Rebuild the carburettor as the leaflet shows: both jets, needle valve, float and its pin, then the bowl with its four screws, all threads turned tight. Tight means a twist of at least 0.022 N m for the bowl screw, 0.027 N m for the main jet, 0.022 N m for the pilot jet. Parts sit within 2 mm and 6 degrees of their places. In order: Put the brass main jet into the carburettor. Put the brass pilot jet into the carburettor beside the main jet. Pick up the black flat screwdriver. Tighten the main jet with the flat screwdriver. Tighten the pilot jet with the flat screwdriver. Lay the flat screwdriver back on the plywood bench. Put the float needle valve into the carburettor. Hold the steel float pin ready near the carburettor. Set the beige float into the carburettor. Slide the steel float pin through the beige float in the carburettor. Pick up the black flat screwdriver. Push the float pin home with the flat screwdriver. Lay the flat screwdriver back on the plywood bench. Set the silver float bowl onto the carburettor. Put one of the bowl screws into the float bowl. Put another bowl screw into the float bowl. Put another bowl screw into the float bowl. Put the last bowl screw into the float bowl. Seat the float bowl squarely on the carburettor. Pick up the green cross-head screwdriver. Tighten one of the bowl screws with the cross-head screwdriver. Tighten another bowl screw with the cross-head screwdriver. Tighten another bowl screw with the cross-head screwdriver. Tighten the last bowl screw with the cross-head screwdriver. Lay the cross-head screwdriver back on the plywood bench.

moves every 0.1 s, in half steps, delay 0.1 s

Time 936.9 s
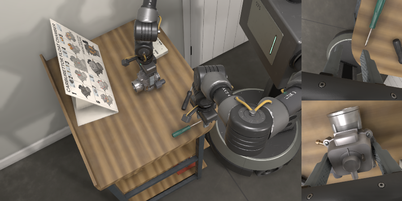C560 R461784441493600498452498588072e481688496 L517770376500600499454500589033e537675325

R500496500
hold
R500498500500500498500
hold
R500500500
R500500500
R500500500500500498500
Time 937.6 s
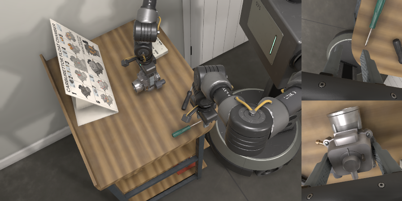C560 R461784441494600498452499588072e481689495 L517770376500600499454500589033e537675325

R500498500
R500498500500500498500
hold
R500498500500500498500
hold
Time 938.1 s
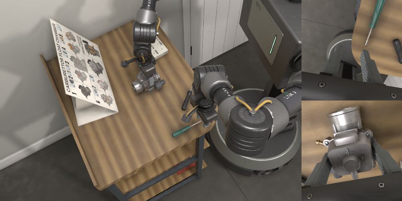C560 R461785441496600499452499588072e481690495 L517770376500600499454500589033e537675325

hold
hold
R500496500500500498500
hold
hold
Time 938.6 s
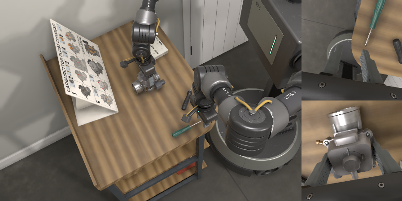C560 R460785441497600499452500588072e481690494 L517770376500600499454500589033e537675325

R500498500500500498500
hold
hold
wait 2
R500496500500500498500
hold
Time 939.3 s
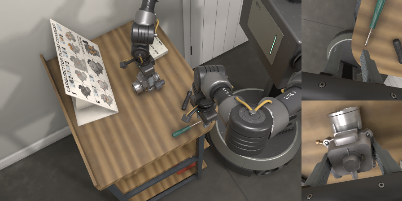C560 R460785441498600499452500587072e481690494 L517770376500600499454500589033e537675325

hold
hold
hold
R500496500
hold
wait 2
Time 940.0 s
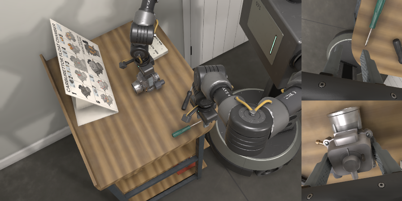C560 R460785441499600499452500588072e481690493 L517770376500600499454500589033e537675325

hold
hold
R502498500500500498500
hold
R500498498
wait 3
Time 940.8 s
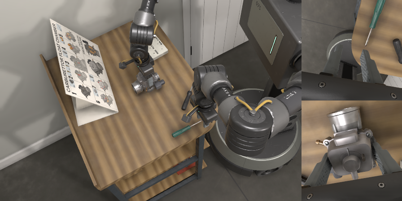C560 R460785440500600500452500588072e481691493 L517770376500600499454500589033e537675325

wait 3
R500498500500500500507
hold
R502496500
hold
hold
R500496500
hold
hold
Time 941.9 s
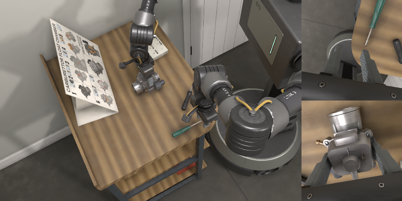C560 R460785440500600500452500588072e481691493 L517770376500600499454500589033e537675325

hold
hold
R502496500500500500509
hold
hold
R500496500
hold
R500502500
R500498500
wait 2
R500502500500500500510
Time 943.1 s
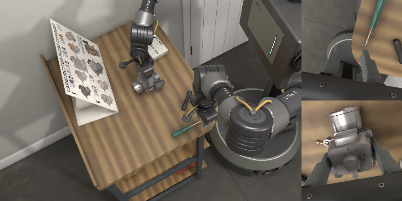C560 R460785440500600500452500588072e481690493 L517770376500600499454500589033e537675325

R500502500500500500509
hold
hold
hold
hold
hold
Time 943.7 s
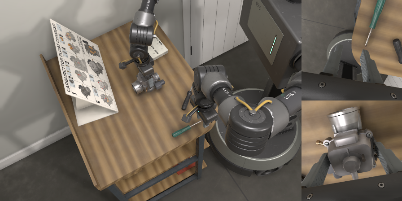C560 R460785440500600500452500588081e481691493 L517770376500600499454500589033e537675325

hold
R500496500
R500492500e502488498
R500486500
R502480500
R500468500
R500452500
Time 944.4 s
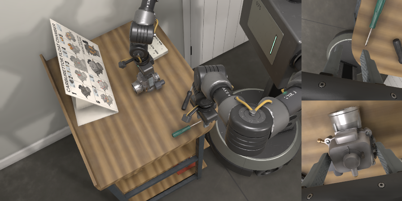C560 R460783440500600500452500588081e481688493 L517770376500600499454500589033e537675325

R502438500
R508428503
R513424504
R521424508
R521436508
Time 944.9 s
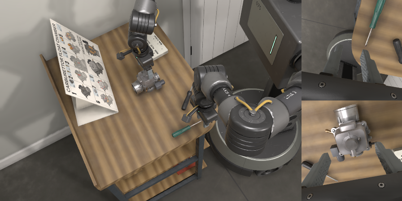C560 R462766441500600500452500588081e484676496 L517770376500600499454500589033e537675325

R519450509
R511472504
hold
R500498500
hold
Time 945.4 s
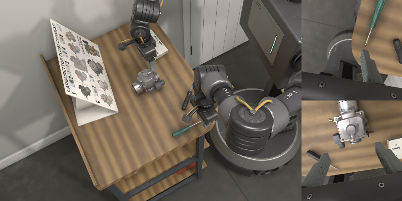C560 R465758442500600500452500588081e486672498 L517770376500600499454500589033e537675325

hold
hold
hold
hold
hold
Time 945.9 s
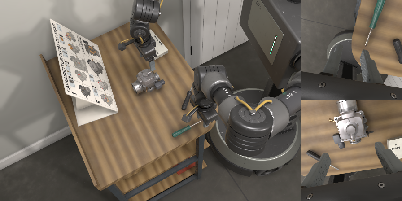C560 R465758442500600500452500588081e486672498 L517770376500600499454500589033e537675325

hold
hold
hold
hold
hold
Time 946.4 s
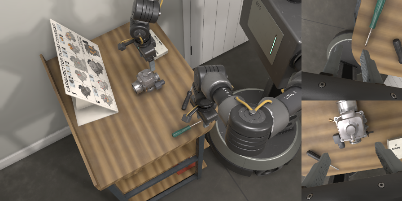C560 R465758442500600500452500588081e486672498 L517770376500600499454500589033e537675325

done
